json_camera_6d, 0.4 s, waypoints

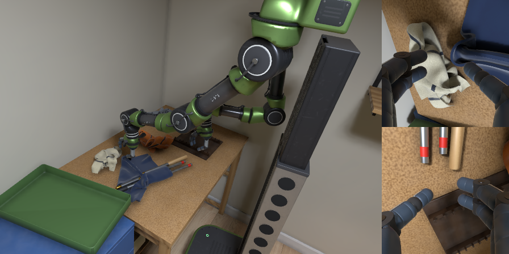R 30 102 1397, -37 70 61, -67 -66 35, 30, tips 0 -24 145, 12 23 147, -12 23 146. L -343 123 1335, -45 49 74, 52 82 -23, 45, tips 0 32 145, 12 -30 147, -12 -31 147. Base. Camera 939, 13 -84 -52
{"right": {"position": [0.030, 0.102, 1.397], "rotation": [-0.648, 0.275, -0.710, -0.666, -0.658, 0.352], "gripper": 0.030, "thumb": [0.000, -0.024, 0.145], "index": [0.012, 0.023, 0.147], "middle": [-0.012, 0.023, 0.146]}, "left": {"position": [-0.343, 0.123, 1.335], "rotation": [0.728, -0.279, 0.626, 0.517, 0.823, -0.234], "gripper": 0.045, "thumb": [0.000, 0.032, 0.145], "index": [0.012, -0.030, 0.147], "middle": [-0.012, -0.031, 0.147]}, "base": [0.000, 0.000, 0.000]}

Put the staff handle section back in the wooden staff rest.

{"right": {"position": [0.030, 0.102, 1.397], "rotation": [-0.648, 0.275, -0.710, -0.666, -0.658, 0.352], "gripper": 0.029, "thumb": [0.000, -0.023, 0.145], "index": [0.012, 0.023, 0.147], "middle": [-0.012, 0.023, 0.146]}, "left": {"position": [-0.340, 0.082, 1.312], "rotation": [0.728, -0.279, 0.626, 0.511, 0.829, -0.225], "gripper": 0.046, "thumb": [0.000, 0.032, 0.145], "index": [0.012, -0.031, 0.147], "middle": [-0.012, -0.032, 0.146]}, "base": [0.000, 0.000, 0.000]}
